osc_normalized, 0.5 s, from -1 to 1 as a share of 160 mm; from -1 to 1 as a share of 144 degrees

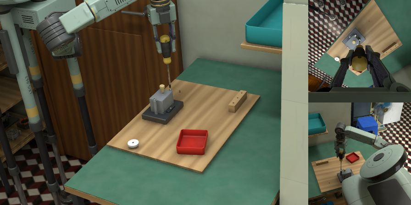R 645 36 265, 0 0 -100, 70 72 0, 31. Base. Camera 1503 -1283 1008, -49 70 -52, 85 52 -11

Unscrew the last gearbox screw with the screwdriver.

[-0.023, -0.005, -0.002, 0.003, -0.001, -0.442, 1.00, 0.000, 0.000, 0.000]
